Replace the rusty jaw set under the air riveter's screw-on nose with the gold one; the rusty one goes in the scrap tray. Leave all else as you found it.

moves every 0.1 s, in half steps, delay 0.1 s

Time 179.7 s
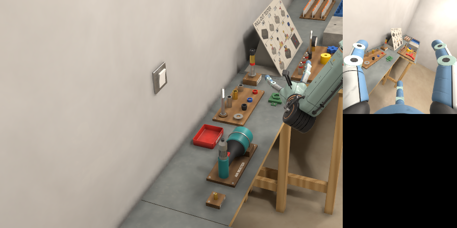C533 R588706608511507599598515488142t500418647i571541647m429541647e638635549

hold
B505502504
B518505515
B533510528
B543514537
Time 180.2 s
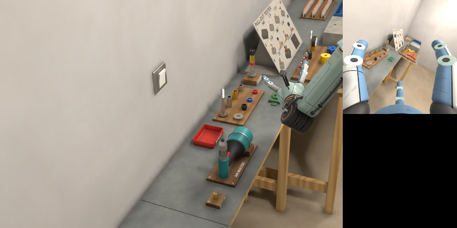C533 R580706608506507600599515493142t500418647i571541647m429541647e631635551

B545515538
B539513533
B525508522
hold
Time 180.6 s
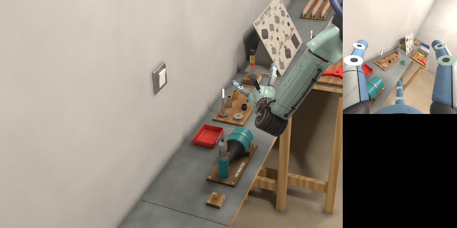C533 R556707606497508600599514502142t500418647i571541647m429541647e614635554

hold
hold
hold
hold
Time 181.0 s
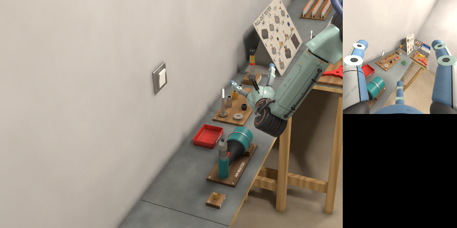C533 R558706605497507600599515502142t500418647i571541647m429541647e615635554

hold
hold
hold
hold
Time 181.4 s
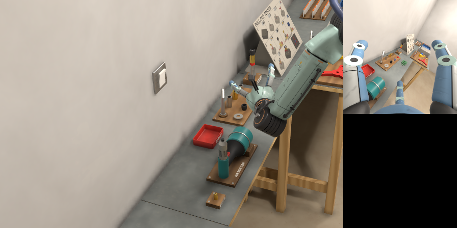C533 R558706605497507600599515502142t500418647i571541647m429541647e615635554

R496500499498504508500t500502500i498499500m502499500
R493500496494510517500t500512500i490494500m510494500
R485502492488518532500i490494500m510494500
R480504489486524548500t500510499i491495499m509495499
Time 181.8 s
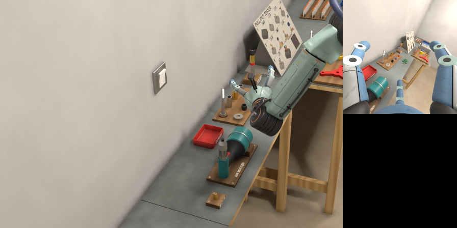C533 R557707605501511599597523496133t500426647i564537647m436537647e614635554

R473504485482534564500t500507499i491495499m509495499
R469504484480542573500t500506500i490495500m510495500
R467506483482548578500t500506500i489494500m511494500
R469508484485550577500t500506500i489494500m511494500
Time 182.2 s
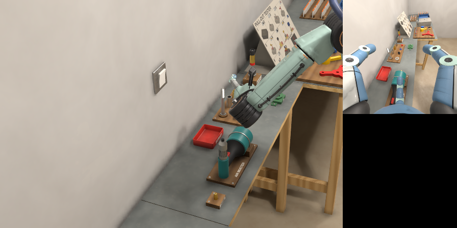C533 R551708601519530594569564466109t500435646i553531647m447531647e609637553

R469510484487554575500t500507500i490494500m510494500
R469512484489558576500t500508500i490494500m510494500
R469514484492562574500t500508500i490494500m510494500
R469516484492566572500t500509500i490494500m510494500
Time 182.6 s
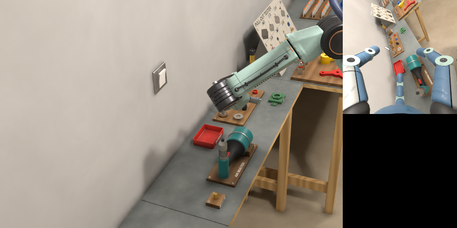C533 R544711597532553578505582443084t500444646i541524647m459524647e604641554

R469516484493568570500t500509500i490494500m510494500
R469518484493572568500t500511500i496497500m504497500
R471520484495574563500t500512500i496497500m504497500
R471522484493576560500t500512500i497498500m503498500
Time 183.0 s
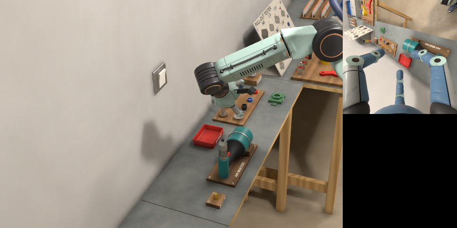C533 R538716593535575556437564456062t500456646i532518647m468518647e600644557

R471524484494580558500t500503499i493496498m507496498
R473524485493582554500t500516495i476487490m524487490
R472526487489584551500t500506499i493497498m507497498
R473528485488586547500t500517495i484491493m516491493
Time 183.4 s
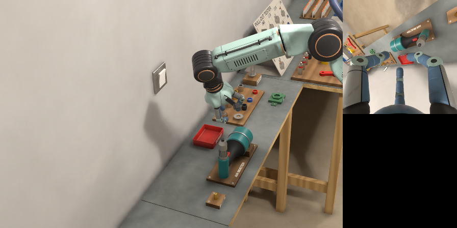C533 R530722588526592529404523512026t500472644i515509641m485509641e599645561

R473530485487586544500t500495503i513507505m487507505
R473532485483586541500
R479528486483576533500
R482524489485564527500
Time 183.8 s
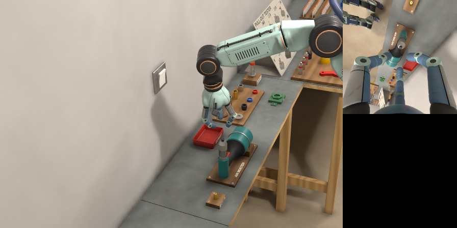C533 R524729584509599507426502568045t500468646i526515646m474515646e601644565

R487516493489544518500
R491510494493528511500
R497506497497512505500
R500502500
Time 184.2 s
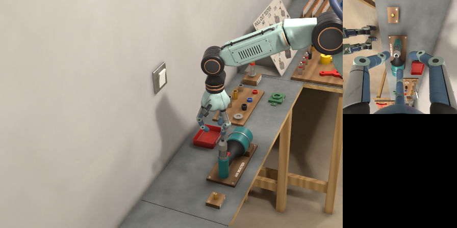C533 R522732582501600500444500583049t500467647i528516646m472516646e603643565

hold
hold
R500500500500500500500
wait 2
R504504501500514500500
R507510504500532500500
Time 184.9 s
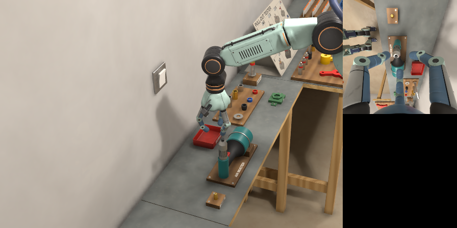C533 R522732582500600500446500584049t500467647i528516646m472516646e603643566

R511520507500556502500
R514528510500580502500
R517536513500598500500
R516540510500606500500
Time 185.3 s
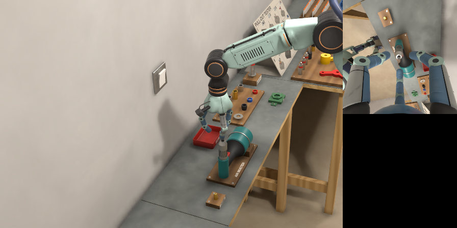C533 R525737584500600500492500600049t500467647i528516646m472516646e604643566

R511544507500610502500
R507548504500610502500
R503550503500610500500
R500552502500610500500
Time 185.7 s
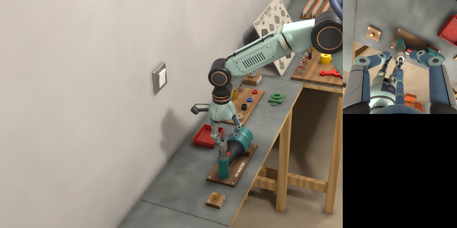C533 R527747585500600500567500574049t500467647i528516646m472516646e602644568

R500550500500602502500
R500544500500592502500
R500530500500568502500
R500520498500544500500
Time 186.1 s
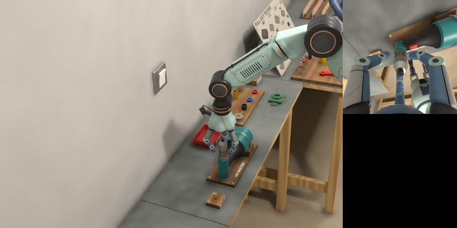C533 R527757586500600500599500510049t500467647i528516646m472516646e598647569

R500510500500520500500
R500502500500506500500
hold
hold
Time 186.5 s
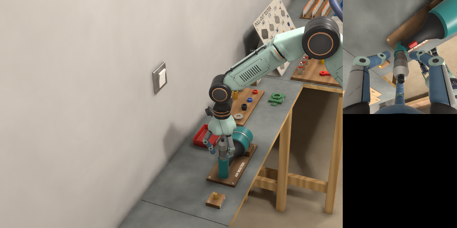C533 R527759586500600500600500496049t500467647i528516646m472516646e598648569

R500500500t500505500i496498500m504498500
hold
R500502500500498500500t500505500i496498500m504498500
Rt500505500i496498500m504498500
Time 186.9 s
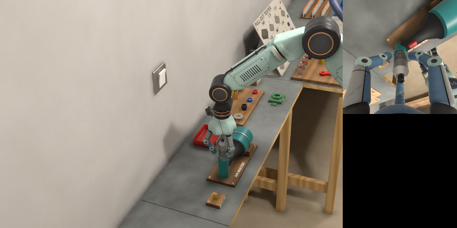C533 R527759585500600500600500497041t500472647i525515646m475514646e598648569

Rt500505500i496498500m504498500
R502500500t500505500i496498500m504498500
R502500500500498500500t500505500i496498500m504498500
Rt500505500i496498500m504498500
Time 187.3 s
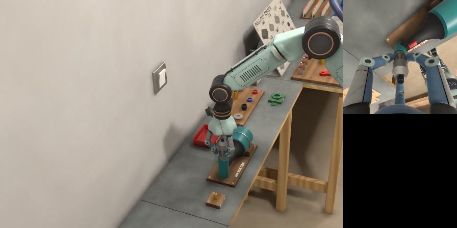C533 R527759586500600500600500498030t500478647i520512646m480512646e598648569

Rt500503500i496498500m504498500
R500502500500498500500t500500499i501500500m504497500
R502502500500490500500t500503499i499499499m501499499
R502500500500480500500t500513495i485491493m513492493
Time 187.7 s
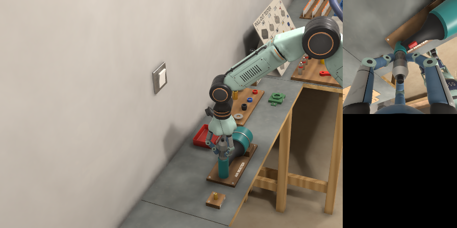C533 R527759586500600500600500502027t500479647i520512647m482510647e598648569

R500500500500476500500t500522489i475485485m523487485
R500500500500474500500t500522489i475485485m524487485
R500500500500470500500t500523488i476483484m526488484
R500500498500468500500t500525486i474480481m529487481
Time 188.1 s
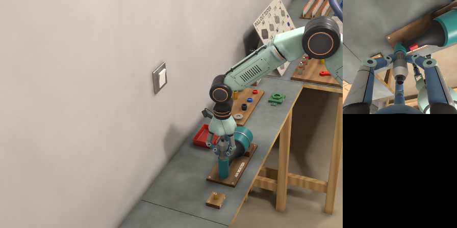C533 R527759586500600500598500518023t500481646i515513646m482508646e598648569

R500500498500468500500t500527484i473477478m533487477
R502498499500472500500t500528483i472476476m535487475
R502498499500484500500i473475477m536489476
R502498499500494500500i474473476
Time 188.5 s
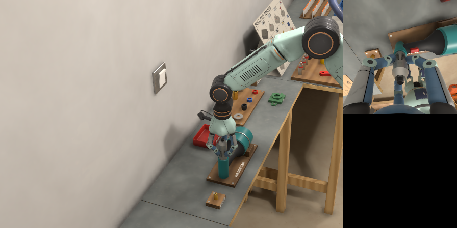C533 R527759586500600500592500539022t500482646i514514646m481505645e598648569

Rm536491477
hold
R500498500500496498500t500525485i476472478m534494479
R500498500500478498500t500522488i480473482m531497483
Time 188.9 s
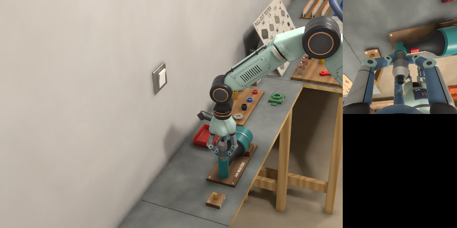C533 R527759585500600500592500540022t500482646i515514646m482505645e598648569

R502498500500456500500t499520490i483474485m529499486
R502498500500426500500t499518491i486474486m527502488
R500498502500402500500t499517492i487474487m526503489
R500498502500390500500i488474488m525504490
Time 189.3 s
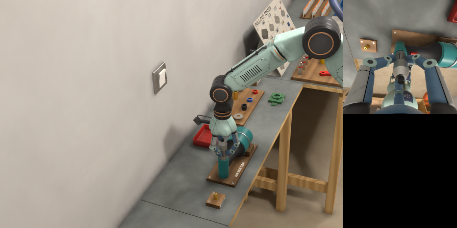C533 R528759585500600500561500580023t500482646i520511646m484509645e598648569

R497498503502386500500t499515493i484480488m521500491
R495498503502390500500i479490489m516493491
R495498505500390500500t500513494i476496490m513489492
R493498502500388500500i476497490m512488492
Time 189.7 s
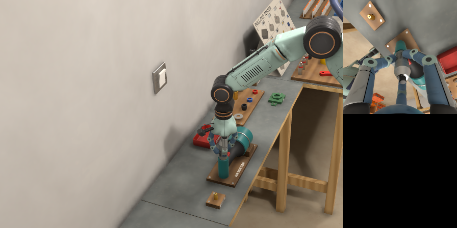C533 R528759585500600500481500598024t500483646i523502646m488515645e598647569

R494498500502388500500i477497491
R496500501502388500500t500513494i478496490
R496500501500388498500m517491491
R496500501500388498500
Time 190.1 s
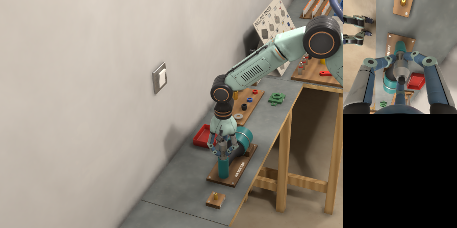C533 R528759586500600500415500552023t500482646i520507646m483512646e598648569

R496500499500388500500
R496500499500388500500i479495491
R496500499502388500500
R497500497502388500500
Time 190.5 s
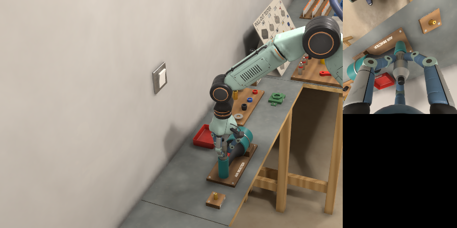C533 R528759586500600500402500481023t500482646i520508646m483511646e598648569

R497500497500390500500t500512494i479496490
R497500497500390498500
R497500497500388498500
R497500495500388500500
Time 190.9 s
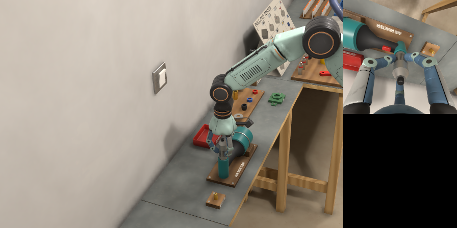C533 R528759586500600500447500415023t500482646i518509646m482510646e598648569

R499500496500388500500
R499500496500390500500
R499500496500388498500
R499500496500388498500
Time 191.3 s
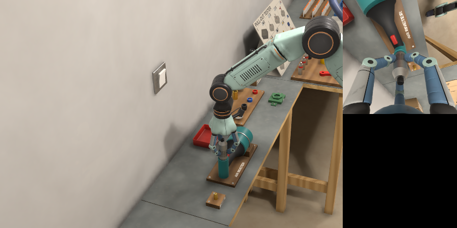C533 R527759586500600500528500404023t500482646i518509646m482510646e598648569

R501500494500392500500i479496490
R501500494500408500500
R503500497500430500500
R503500497500460500500
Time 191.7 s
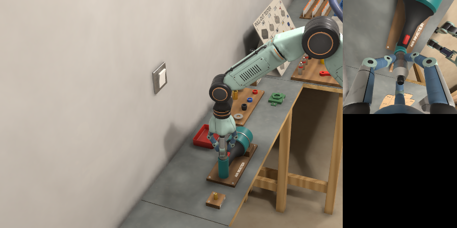C533 R527759586500600500585500448023t500482646i518509646m482510646e598648569

Rt500511495i479496490m520494490
hold
hold
R500500500500500500500
Ri479497490
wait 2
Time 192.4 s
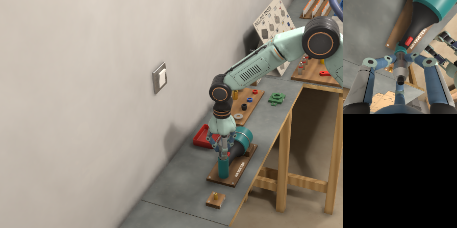C533 R527759586500600500591500458024t500483646i518510646m481510646e598648569

R500500500
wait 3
R503500497t500507497i486496494m515495493
R505500495500506498500t500502499i495499498m505498498
R505500495500528498500t500499500i501501500m499501500
R503500497500556500500t500498499i502503500m497502500
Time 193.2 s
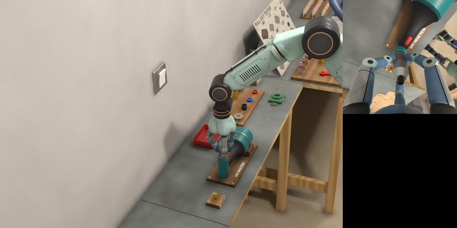C533 R527759586500600500587500450026t500480647i519509646m481510646e598648569

R502500499500582502500t500495499i504504500m495503500
R502500500500602500500t500494499i504504500
R500500500500610500500t500495500i502502500m498502500
R498500500500608502500
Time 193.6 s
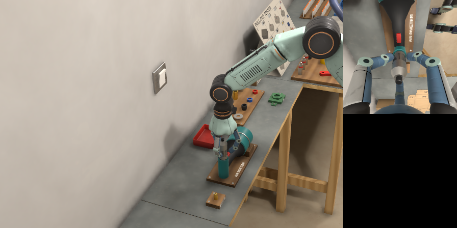C533 R528759586500600500542500409036t500474646i523513646m477513646e598648569

R500500500498608501500t500500501
R500500500498612500500
R500500500500610500500
R500500500500608500500
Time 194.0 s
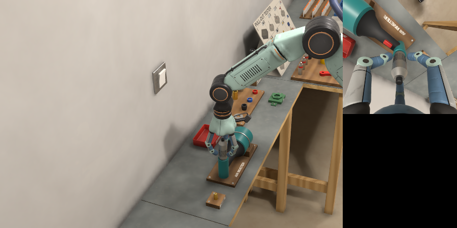C533 R528759586500600500453500412037t500473647i523514646m477514646e598648569

R500500500500610502500
R500500500500612502500
R500500500498612501500
R500500500498612500500
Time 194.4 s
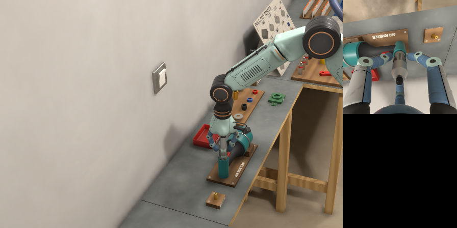C533 R528759586500600500406500466037t500474647i523514646m477514646e598647569

R500502500500608500500
R500502500500608502500
R500500500500610502500
R500498500498608500500
